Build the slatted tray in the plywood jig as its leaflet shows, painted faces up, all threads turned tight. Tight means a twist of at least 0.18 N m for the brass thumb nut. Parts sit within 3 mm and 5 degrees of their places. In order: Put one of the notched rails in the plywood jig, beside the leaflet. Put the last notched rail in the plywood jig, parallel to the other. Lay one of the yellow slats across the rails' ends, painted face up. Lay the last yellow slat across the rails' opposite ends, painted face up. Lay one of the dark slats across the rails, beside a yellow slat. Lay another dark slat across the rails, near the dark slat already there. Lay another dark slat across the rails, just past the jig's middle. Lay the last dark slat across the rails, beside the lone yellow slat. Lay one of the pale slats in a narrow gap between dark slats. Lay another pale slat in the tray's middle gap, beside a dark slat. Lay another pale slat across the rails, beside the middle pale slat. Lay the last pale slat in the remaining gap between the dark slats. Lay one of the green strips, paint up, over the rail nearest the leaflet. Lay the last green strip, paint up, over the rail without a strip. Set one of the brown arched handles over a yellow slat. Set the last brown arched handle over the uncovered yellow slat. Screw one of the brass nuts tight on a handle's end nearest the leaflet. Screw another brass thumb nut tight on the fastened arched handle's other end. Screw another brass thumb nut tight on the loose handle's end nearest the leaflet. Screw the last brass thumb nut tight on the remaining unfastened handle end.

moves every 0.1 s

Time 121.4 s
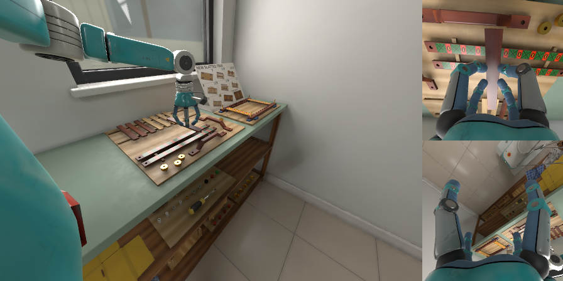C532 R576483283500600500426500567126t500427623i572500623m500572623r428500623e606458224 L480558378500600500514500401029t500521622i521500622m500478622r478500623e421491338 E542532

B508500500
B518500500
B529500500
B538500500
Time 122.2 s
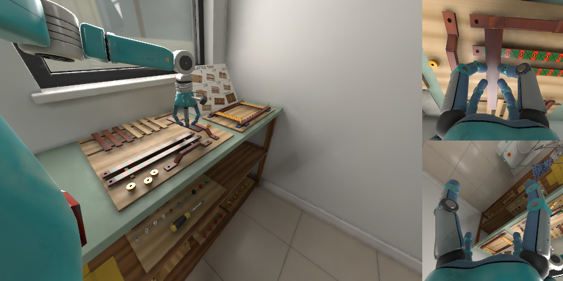C532 R576483283501600500426500567126t500427623i572500623m500572623r428500623e606458224 L480558378500600500514500401029t500521622i521500622m500478622r478500623e421491338 E542532

B568500500
B569500500
B569500500
B568500500
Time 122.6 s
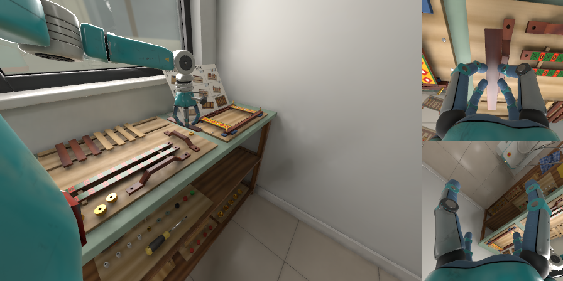C532 R576483283500600500426500567126t500427623i572500623m500572623r428500623e606458224 L480558378500600500514500401029t500521622i521500622m500478622r478500623e421490338 E542532

B565500500
B559500500
B553500500
B546500500
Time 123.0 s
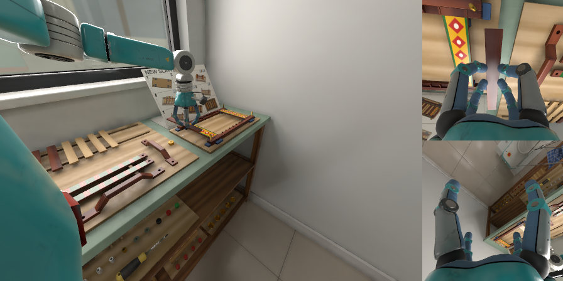C532 R576483283500600500426500567126t500427623i572500623m500572623r428500623e606458224 L480558378500600500514500401029t500521622i521500622m500478622r478500623e421490337 E542532

B537500500
B528500500
B518500500
hold
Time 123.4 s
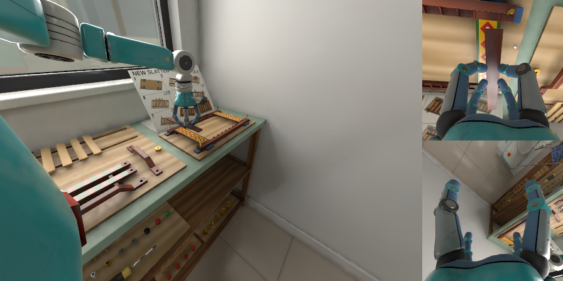C532 R576483283500600500426500567126t500427623i572500623m500572623r428500623e606458224 L480558378500600500514500401029t500521622i521500622m500478622r478500623e421490338 E542532

hold
hold
hold
hold
